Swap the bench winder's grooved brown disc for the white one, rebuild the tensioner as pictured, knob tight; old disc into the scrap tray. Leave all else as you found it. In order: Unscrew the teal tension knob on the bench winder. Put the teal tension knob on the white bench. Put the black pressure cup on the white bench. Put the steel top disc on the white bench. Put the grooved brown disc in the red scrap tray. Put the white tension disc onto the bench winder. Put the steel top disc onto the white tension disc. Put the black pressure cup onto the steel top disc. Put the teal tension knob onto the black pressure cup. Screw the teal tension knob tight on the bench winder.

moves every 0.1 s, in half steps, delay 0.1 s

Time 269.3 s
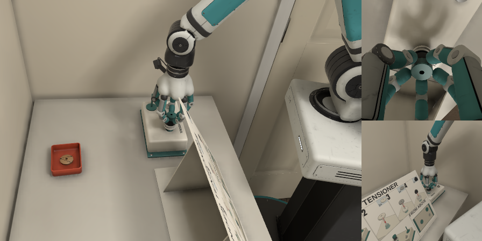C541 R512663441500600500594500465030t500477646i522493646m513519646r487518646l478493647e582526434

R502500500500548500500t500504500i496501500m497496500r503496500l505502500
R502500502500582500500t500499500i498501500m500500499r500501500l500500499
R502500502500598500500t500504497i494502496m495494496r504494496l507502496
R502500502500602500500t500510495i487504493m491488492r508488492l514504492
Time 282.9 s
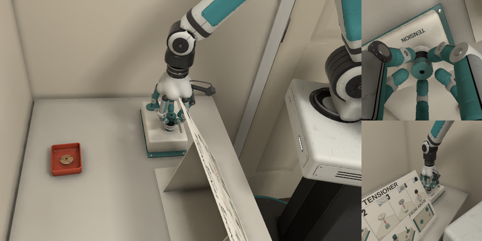C541 R512664441500600500410500455039t500473647i525491646m516522647r485522647l473491646e582526434

R502498500500398500500
R502498502500398500500
R502498502500398502500
R502498502500398502500
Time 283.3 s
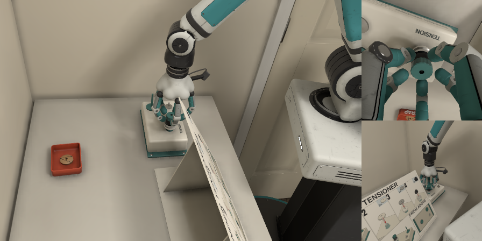C541 R512664441500600500468500405039t500473647i526491646m516522647r484522647l474492646e582526434

R502498502500398500500
R502498502500398500500
R502498502500398500500
R502498502500400500500
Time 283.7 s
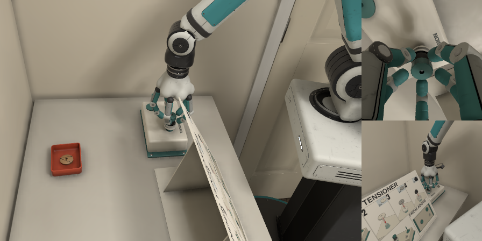C541 R513664441500600500544500410039t500473647i526491646m516522647r484522647l474492646e582526434

R502498500500416500500
R502500500498454500500
hold
hold
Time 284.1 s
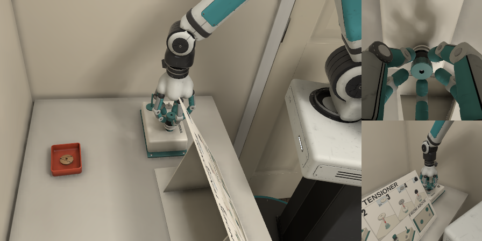C541 R513664441500600499582500442039t500473647i526491646m516522647r484522647l474492646e582526434

hold
Rt500503500i498501501m498497500r502497500l502500501
Rt500506500i496502501m497495500r503496500l504501501
Ri495502500m497495500r503495500l504501500
R502498502500502500500t500506500i494502500m496495500r503495500l506502500
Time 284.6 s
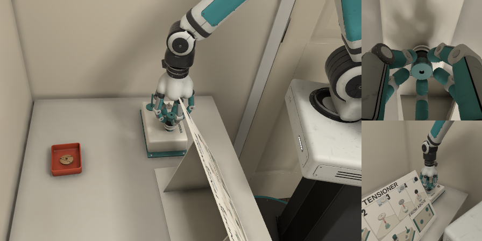C541 R513664441500600499581500442032t500477647i524492647m514519647r486520647l476492647e582526434

R502498502500504500500t500506500i494502500m496495500r503495500l506502500
R502498502500512500500t500501500i496501500m496495500r503495500l505502500
R502498502500548500500t500500499i499500499m499499499r500499499l506502499
R502500502500584500500t500510495i487504493m492489493r508489493l512503494
